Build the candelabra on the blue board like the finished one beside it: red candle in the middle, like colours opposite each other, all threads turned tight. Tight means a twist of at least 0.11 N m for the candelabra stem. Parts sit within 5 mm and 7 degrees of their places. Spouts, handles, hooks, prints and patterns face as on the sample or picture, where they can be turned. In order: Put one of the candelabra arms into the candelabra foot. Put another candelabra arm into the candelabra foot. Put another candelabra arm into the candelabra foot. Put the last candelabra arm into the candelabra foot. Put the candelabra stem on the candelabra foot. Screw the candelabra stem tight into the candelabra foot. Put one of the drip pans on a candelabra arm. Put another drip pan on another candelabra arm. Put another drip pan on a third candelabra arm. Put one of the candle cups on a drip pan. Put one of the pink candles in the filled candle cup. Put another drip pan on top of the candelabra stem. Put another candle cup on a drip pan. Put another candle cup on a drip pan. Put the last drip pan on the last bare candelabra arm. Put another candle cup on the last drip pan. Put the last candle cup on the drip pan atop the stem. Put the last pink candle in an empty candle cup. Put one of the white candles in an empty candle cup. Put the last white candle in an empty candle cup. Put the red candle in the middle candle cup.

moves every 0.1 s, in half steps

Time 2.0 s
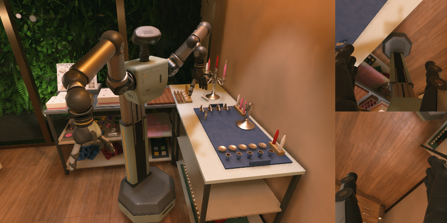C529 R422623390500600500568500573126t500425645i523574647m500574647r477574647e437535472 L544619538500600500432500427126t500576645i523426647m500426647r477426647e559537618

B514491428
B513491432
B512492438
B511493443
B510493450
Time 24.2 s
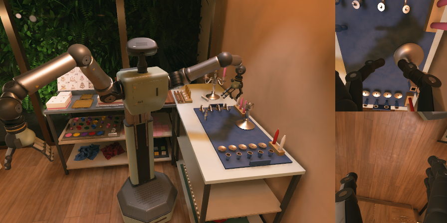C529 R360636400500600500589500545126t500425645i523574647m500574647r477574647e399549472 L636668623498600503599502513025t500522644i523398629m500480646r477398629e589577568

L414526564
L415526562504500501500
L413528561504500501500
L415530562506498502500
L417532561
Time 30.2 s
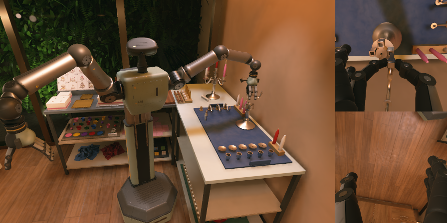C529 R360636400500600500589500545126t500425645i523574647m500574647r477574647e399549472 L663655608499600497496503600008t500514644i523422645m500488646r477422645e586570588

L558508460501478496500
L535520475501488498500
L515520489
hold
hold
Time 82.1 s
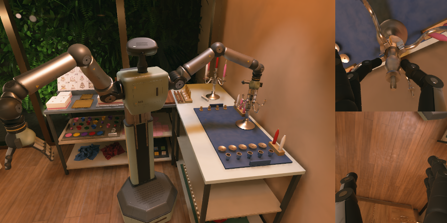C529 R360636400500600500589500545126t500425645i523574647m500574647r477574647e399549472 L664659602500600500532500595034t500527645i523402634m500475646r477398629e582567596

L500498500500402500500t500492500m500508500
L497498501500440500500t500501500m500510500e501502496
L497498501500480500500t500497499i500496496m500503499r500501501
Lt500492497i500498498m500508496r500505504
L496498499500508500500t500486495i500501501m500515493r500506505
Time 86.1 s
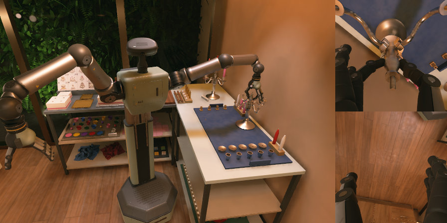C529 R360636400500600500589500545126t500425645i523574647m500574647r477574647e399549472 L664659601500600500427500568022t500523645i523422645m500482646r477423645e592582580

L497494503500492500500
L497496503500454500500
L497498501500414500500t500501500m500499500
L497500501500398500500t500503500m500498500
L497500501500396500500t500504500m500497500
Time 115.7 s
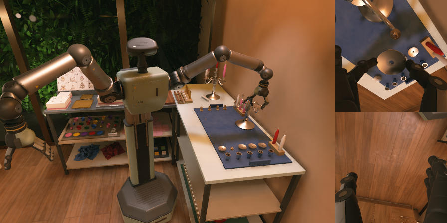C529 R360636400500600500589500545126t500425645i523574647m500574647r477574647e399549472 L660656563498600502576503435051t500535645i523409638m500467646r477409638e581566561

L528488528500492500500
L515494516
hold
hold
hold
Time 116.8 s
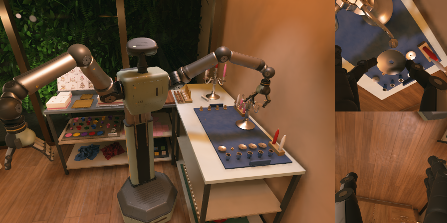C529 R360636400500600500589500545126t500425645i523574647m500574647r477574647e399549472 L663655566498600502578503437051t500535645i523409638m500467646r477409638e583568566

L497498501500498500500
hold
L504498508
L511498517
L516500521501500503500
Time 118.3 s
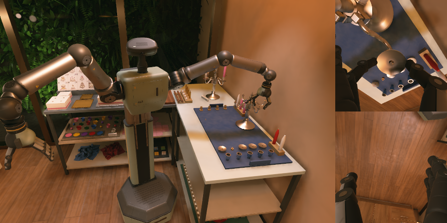C529 R360636400500600500589500545126t500425645i523574647m500574647r477574647e399549472 L668662570496600504578506438051t500535645i523409638m500467646r477409638e588575570

L497518503
L497514503
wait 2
L497498501
hold
Lt500498500m500503500
L497498501500496500500t500501500m500501500
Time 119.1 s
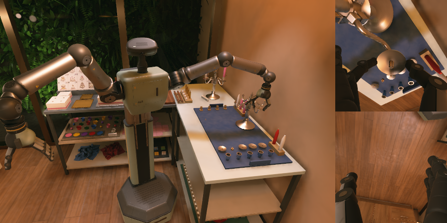C529 R360636400500600500589500545126t500425645i523574647m500574647r477574647e399549472 L668665570496600504578506438051t500535645i523409638m500467646r477409638e589576569

Lm500499500
Lt500501500
Lt500501500m500499500
Lt500502500m500499500
L497490501t500505500i500499499m500495500r500499500
L497480501t500505500i500494496m500494500r500494496
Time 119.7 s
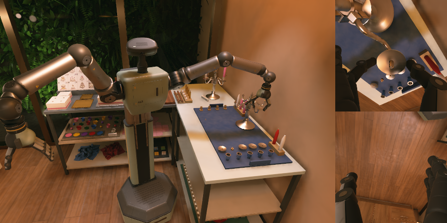C529 R360636400500600500589500545126t500425645i523574647m500574647r477574647e399549472 L668664570495600504579506439056t500538645i523409638m500464647r477409638e589576569

L497470501i500492494r500492494
L497462501i500492493r500492494
L489468496i500495496r500494495
L475484486498498499500
L457502473497498501500i500497498r500499499
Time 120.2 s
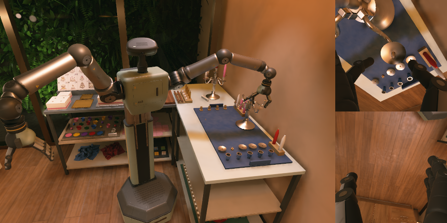C529 R360636400500600500589500545126t500425645i523574647m500574647r477574647e399549472 L666657569496600503579505440064t500542645i523401632m500460647r477400631e586571569

L438516460495498502500i500496496
L425524451494498504500i500497497
L419530448492498505500r500496497
L419534448491498507500i500499499
L423536450491496507500r500498498
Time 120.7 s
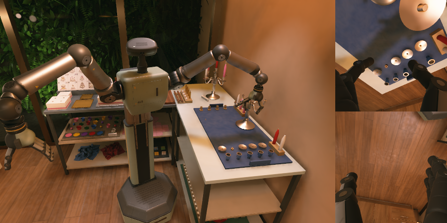C529 R360637400500600500589500545126t500425645i523574647m500574647r477574647e399549472 L646665555492600497580505441064t500542645i523397629m500460647r477398630e577563556

L425538451490496505500e474484471
L426540451490498505500e477488475
L425542451492498505500e480494473
L425544451491498507500e484498473
L426546451489496507500
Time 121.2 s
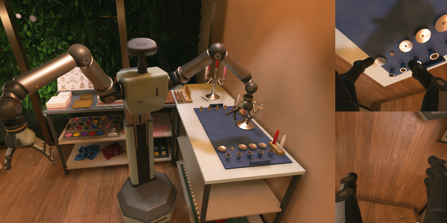C529 R360636400500600500589500545126t500425645i523574647m500574647r477574647e399549472 L625677541487598488582504443064t500542645i523398629m500460647r477397629e570560548

L426548451490496505500
L429550454492498505500
L431552455492498505500
L433556458490496505500
L434560458490496505500e511524483
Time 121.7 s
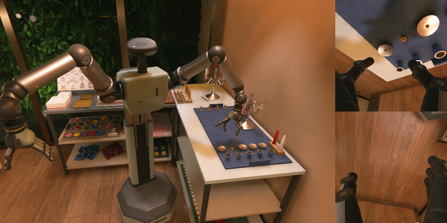C529 R360637400500600500589500545126t500425645i523574647m500574647r477574647e399549472 L606692528482596479583503445064t500542645i523398629m500460647r477397629e569563540

L442566461492498505500e512540468
L451570467492498504500e507562441
L464562476493498502500e500570432
L481546489e498560448
L493530497e499542468
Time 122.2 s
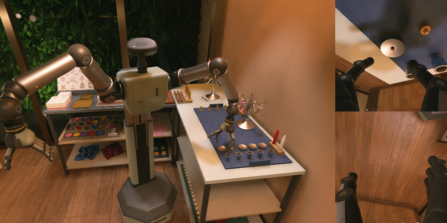C529 R360637400500600500589500545126t500425645i523574647m500574647r477574647e399549472 L594709519480594473584502446064t500542645i523398629m500460647r477397629e570577527

Le502520488
hold
hold
hold
hold
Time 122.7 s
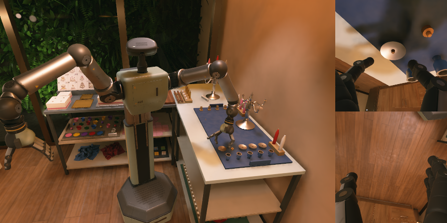C529 R360636400500600500589500545126t500425645i523574647m500574647r477574647e399549472 L594710520480594472584502446064t500542645i523398629m500460647r477397629e570579526

hold
L502500501
hold
hold
hold
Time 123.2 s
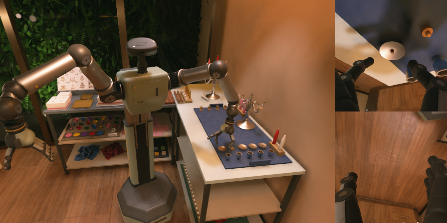C529 R360636400500600500589500545126t500425645i523574647m500574647r477574647e399549472 L594711519480594472584502446064t500542645i523398629m500460647r477397629e570579526

L499516502
L499532502499500502500t500498500m500502500e509538486
L501534503t500495500m500505500e506546479
L501528503m500509500e503538482
L501514503t500495500m500505500
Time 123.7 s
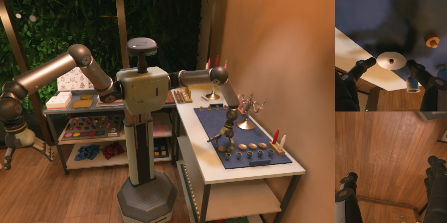C529 R360637400500600500589500545126t500425645i523574647m500574647r477574647e399549472 L594718519479594472584503446055t500538645i523398629m500465647r477397629e571587523

Lt500495500m500505500
L499498504t500495500m500504500
Lt500499500m500501500
Lt500497499i500503502m500505499r500503503
Li500505504r500506505
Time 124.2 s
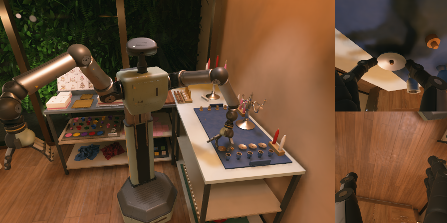C529 R360636400500600500589500545126t500425645i523574647m500574647r477574647e399549472 L594718520479594472584503446050t500535645i523399630m500467647r477398630e572588523

Lt500496499i500505504m500506499
hold
Li500504503r500505503
Li500504503r500505504
L499496502
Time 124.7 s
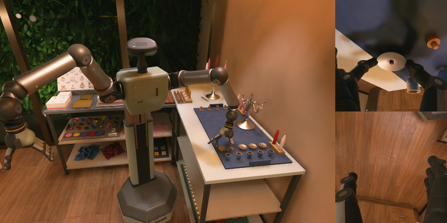C529 R360637400500600500589500545126t500425645i523574647m500574647r477574647e399549472 L594718520479594472584503446050t500535645i523405635m500468647r477406636e572588523

L499484502i500503503r500503502
L499466502i500503503r500502501
L502446505500498500500
L507428509500492500500i500501500
L518414520500482500500i500498499
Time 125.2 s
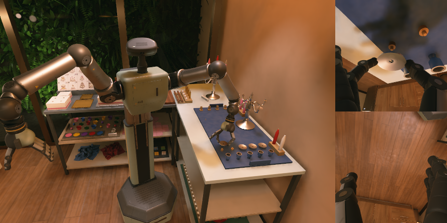C529 R360637400500600500589500545126t500425645i523574647m500574647r477574647e399549472 L595705521481594471587503450050t500535645i523408638m500468647r477409638e568579524

L529408530500474500500i500499499
L538414540499468502500i500501501
L547420545499464502500i500501500
L554428550500464500500e501452554
L559432554500464500500
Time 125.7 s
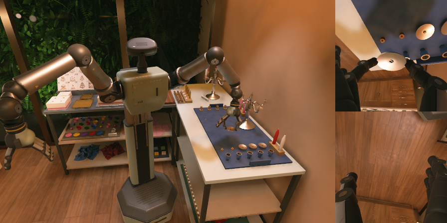C529 R360636400500600500589500545126t500425645i523574647m500574647r477574647e399549472 L608682532491594467598503480050t500535645i523408637m500468647r477409638e565563536

L562436557500464500500i500501501
L563442560500464500500
L567446561500464500500
L567452561500464500500
L567454561500464500500
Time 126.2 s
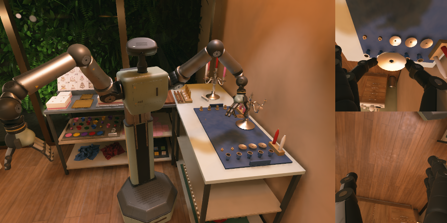C529 R360636400500600500589500545126t500425645i523574647m500574647r477574647e399549472 L627667548502594466599503515050t500535645i523409638m500468647r477409638e567556550

L568456564500464500500
L572460565500464500500e514494559
L571464563500464500500
L572464565501464498500
L572466565501464498500
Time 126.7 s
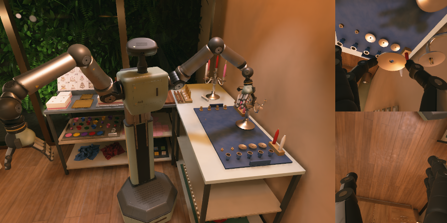C529 R360636400500600500589500545126t500425645i523574647m500574647r477574647e399549472 L648656566514594468588503548050t500535645i523409638m500468647r477409638e572554566

L574470566500464500500
L572474565500464500500
L574474566501464498500
L576476567501464498500
L576480567501464498500
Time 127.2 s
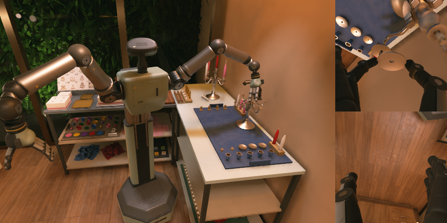C529 R360636400500600500589500545126t500425645i523574647m500574647r477574647e399549472 L669649583524594475566503575050t500535645i523409638m500468647r477409638e578559581

L576484567501464498500
L577488567501462498500
L576494567501466498500
L572504563500472500500
L564512556500480500500
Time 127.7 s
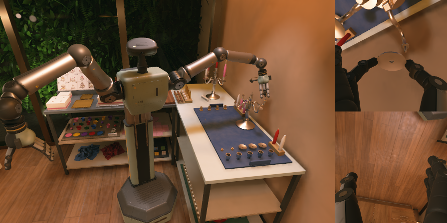C529 R360636400500600500589500545126t500425645i523574647m500574647r477574647e399549472 L690648601530594483540504591050t500535645i523409638m500468647r477409638e587575596

L545520538501488498500
L522520521
L505510508
hold
hold
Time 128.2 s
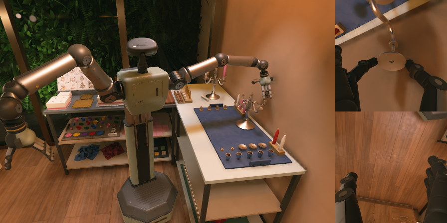C529 R360636400500600500589500545126t500425645i523574647m500574647r477574647e399549472 L695652606531594484537503593050t500535645i523409638m500468647r477409638e591586601

hold
hold
hold
L499500502501500503500
L499504502
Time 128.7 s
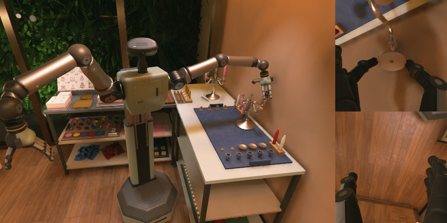C529 R360636400500600500589500545126t500425645i523574647m500574647r477574647e399549472 L695653606530594485537503593050t500535645i523409638m500468647r477409638e591587601

L499514502499500504500
L497520501499500504500
L497518503
L497512501
L496510500
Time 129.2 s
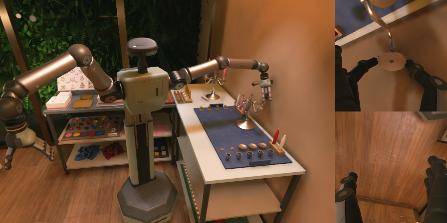C529 R360636400500600500589500545126t500425645i523574647m500574647r477574647e399549472 L696658606528595484537504593050t500535645i523409638m500468647r477409638e593591602

L496510500
L496512500
L496516500
L497518501
L497516501
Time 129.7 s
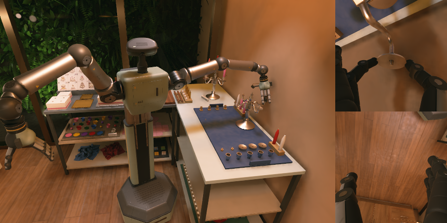C529 R360636400500600500589500545126t500425645i523574647m500574647r477574647e399549472 L696663606528595484537504593050t500535645i523409638m500468647r477409638e593592602

L496508500
L496502500
hold
hold
hold
hold
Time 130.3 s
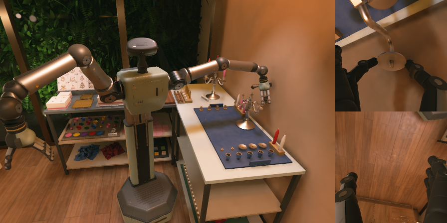C529 R360636400500600500589500545126t500425645i523574647m500574647r477574647e399549472 L696664606528595484537504593050t500535645i523409638m500468647r477409638e593593602

L495496502
hold
hold
hold
L496496500500496500500t500499500m500503500
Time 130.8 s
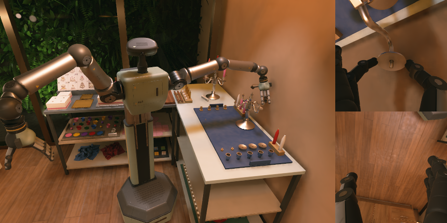C529 R360636400500600500589500545126t500425645i523574647m500574647r477574647e399549472 L695663606528595484537504593050t500535645i523409638m500468647r477409638e593592602

L496496500500494500500t500500499m500501500
Lt500501500m500499500
Lt500501500
Lt500501500m500499500
L497496501t500502500m500499500
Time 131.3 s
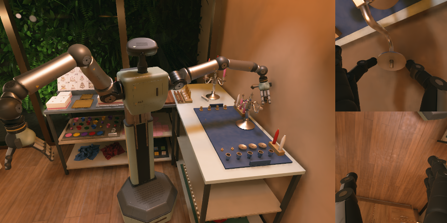C529 R360636400500600500589500545126t500425645i523574647m500574647r477574647e399549472 L695663606529595485535504594053t500537645i523409638m500466647r477409638e593591601

L497486501t500505500i500499499m500495500r500499500
L496474500t500505500i500494496m500494500r500494496
L496464500i500491493r500492494
L494460498i500492493m500497500r500492494
L491466484500502500500r500494495
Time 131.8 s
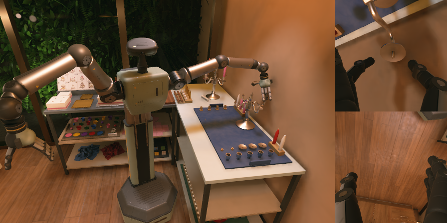C529 R360636400500600500589500545126t500425645i523574647m500574647r477574647e399549472 L695656605529595485535504594063t500541645i523403634m500460647r477400631e592588601

L485476465501508503500
L480484450502518505500r500498498
L479488443502528505500
L476492444504532508500
L478494445504534508500
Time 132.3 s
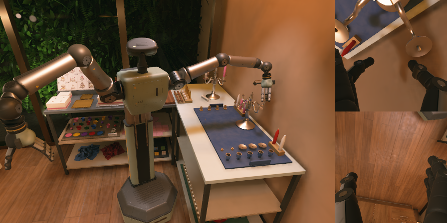C529 R360636400500600500589500545126t500425645i523574647m500574647r477574647e399549472 L690653591520596483555504584064t500542645i523404635m500460647r477399631e592584595

L479498447504536508500r500497497
L479500447506536507500
L479502447506534507500
L479502447506534507500
L479506447506536507500
